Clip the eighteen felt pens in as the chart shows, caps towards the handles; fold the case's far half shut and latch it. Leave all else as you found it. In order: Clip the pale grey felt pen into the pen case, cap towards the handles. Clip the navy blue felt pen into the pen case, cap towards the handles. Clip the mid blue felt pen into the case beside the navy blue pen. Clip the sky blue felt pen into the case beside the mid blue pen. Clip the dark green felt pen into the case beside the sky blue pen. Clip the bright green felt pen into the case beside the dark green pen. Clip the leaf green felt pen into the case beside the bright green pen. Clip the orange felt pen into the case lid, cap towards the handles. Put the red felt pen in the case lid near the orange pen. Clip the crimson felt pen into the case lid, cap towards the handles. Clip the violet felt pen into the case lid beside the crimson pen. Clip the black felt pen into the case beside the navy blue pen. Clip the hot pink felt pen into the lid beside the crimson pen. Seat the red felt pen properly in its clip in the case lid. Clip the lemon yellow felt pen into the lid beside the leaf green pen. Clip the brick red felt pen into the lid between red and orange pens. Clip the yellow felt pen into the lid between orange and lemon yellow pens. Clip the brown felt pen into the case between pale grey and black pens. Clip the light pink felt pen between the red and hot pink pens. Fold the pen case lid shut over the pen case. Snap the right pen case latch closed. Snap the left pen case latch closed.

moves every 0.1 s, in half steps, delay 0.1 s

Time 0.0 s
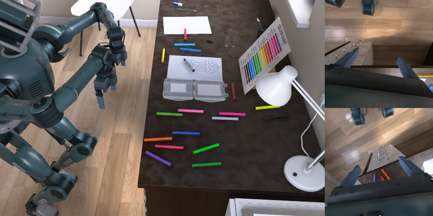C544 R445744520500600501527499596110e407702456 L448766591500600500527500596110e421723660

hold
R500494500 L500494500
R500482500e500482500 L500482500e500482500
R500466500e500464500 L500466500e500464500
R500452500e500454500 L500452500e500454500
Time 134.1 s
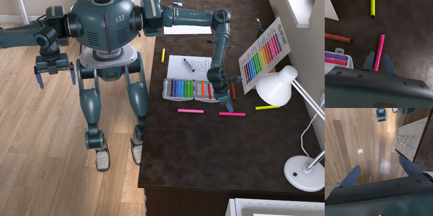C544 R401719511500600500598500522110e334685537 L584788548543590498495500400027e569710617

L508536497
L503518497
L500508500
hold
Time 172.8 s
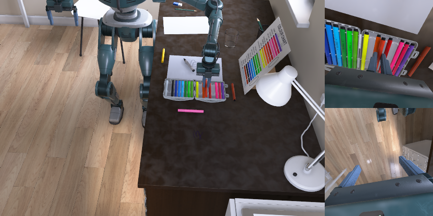C544 R384719623500600500600500494110e327685666 L558788591500600500600500494011e567720665

hold
L500502500
hold
hold
L502500501500500500516
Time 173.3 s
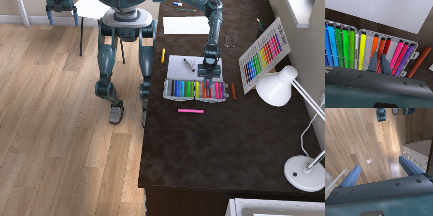C544 R384719623500600500600500494110e327685666 L558789591500600500600500494011e567721665

hold
L500500500
hold
L498498499
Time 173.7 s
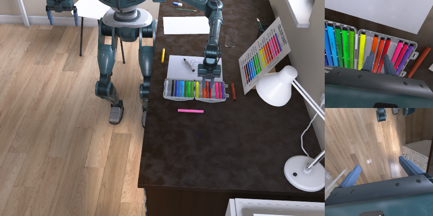C544 R384719623500600500600500494110e327685666 L558789591500600500600500494027e567721665

L497480503
L492458510502500501500
L473444530506500500500
L452446554511500500500e518474525
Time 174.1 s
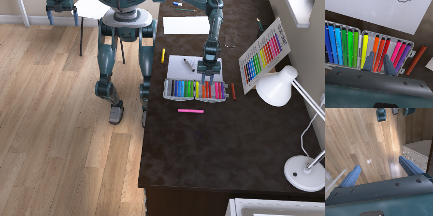C544 R384719623500600500600500494110e327685666 L556782594500600502600501494027e569718667

L439458570513500499500e517476526
L433474579516500498500
L430488582517500500500
L430494582517500500500
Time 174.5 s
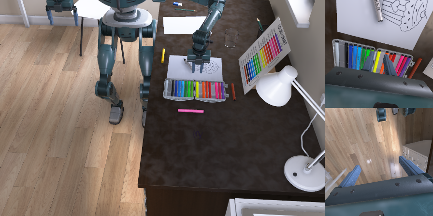C544 R384719623500600500600500494110e327685666 L540775612501599513600500494027e572715672

L429496583517500500500
L427498583517500500500
L430500582518500499500
L429502583518500499500
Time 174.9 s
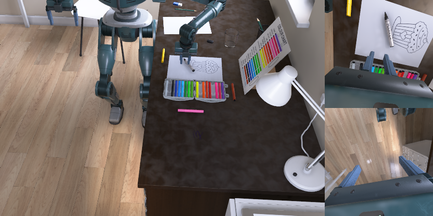C544 R384719623500600500600500494110e327685666 L525775630502597524600499493027e572715674

L427506583517500500500
L427508583519500501500
L430510582517500500500
L431514580517500500500e486514475
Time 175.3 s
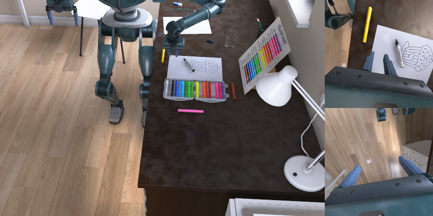C544 R384719623500600500600500494110e327685666 L512776646503594535600500493027e571718671

L436518571515500500500
L448520559513500501500
L463524543508500501500
L479522524504500500500
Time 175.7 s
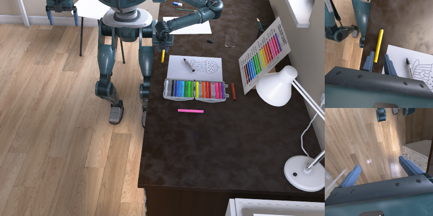C544 R384719623500600500600500494110e327685666 L501781659503590543600500493027e567722666

L491514511
L497506503
hold
hold
L504508510
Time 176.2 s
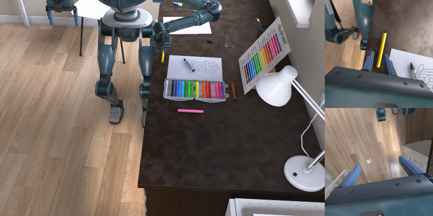C544 R384719623500600500600500494110e327685666 L500783660503590544600500493027e567723665

L508516523
L511526537
L513532542
L511534532
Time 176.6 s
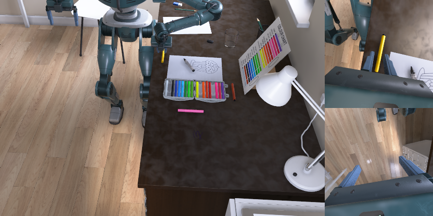C544 R384719623500600500600500494110e327685666 L502788667503590544600500493027e569724670

L507530520
L503522510
L501514503
hold
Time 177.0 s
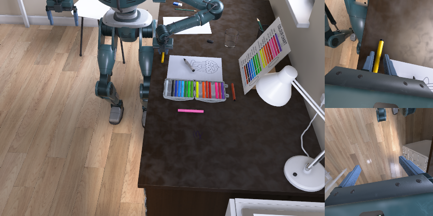C544 R384719623500600500600500494110e327685666 L503792670503590544600500493027e569725671

hold
L500500500
hold
L500500500500500500480
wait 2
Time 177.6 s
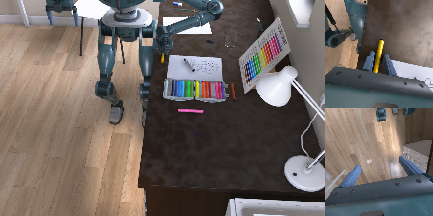C544 R384719623500600500600500494110e327685666 L503793669503590544600500493019e569725671

hold
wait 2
L500498500
L501482498
L504466495
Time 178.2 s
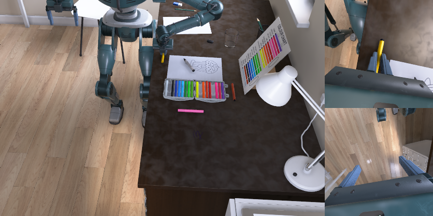C544 R384719623500600500600500494110e327685666 L503792669503590544600500493012e570725671

L515456480
L527454461
L538464444499498502500
L543478438
